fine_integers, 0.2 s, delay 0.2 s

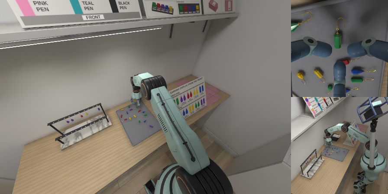R 609 -92 43, -10 7 -99, -67 -74 1, 24, tips 0 -20 133, 17 10 133, -17 10 133. Base. Camera 42 166 739, 61 -38 -70, -53 -85 0
60940,-9163,4306,-28950,11156,1845,2358,0,-1983,13251,1708,1028,13298,-1683,1004,13261,0,0,0

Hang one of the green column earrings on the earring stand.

61010,-9160,4044,-28967,11121,1778,2370,0,-1979,13251,1717,1027,13292,-1643,932,13195,10,2,1
